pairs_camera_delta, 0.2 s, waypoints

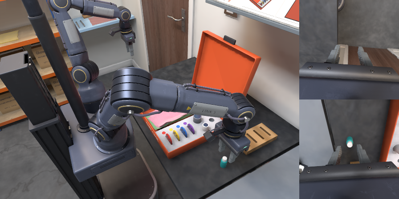R 272 192 727, 10 75 65, -42 -56 71, 40. L -117 -288 1239, 10 75 65, -43 -56 71, 47. Base. Camera 725, -10 -75 -65

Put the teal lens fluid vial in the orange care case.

R: position x=+1 y=+11 z=+10 rotation rx=-0.1 ry=-0.1 rz=-0.3 | L: position x=+0 y=+0 z=+1 rotation rx=-0.3 ry=+0.5 rz=+0.2 | base forward=+0 left=+0 turn_left=+0.0
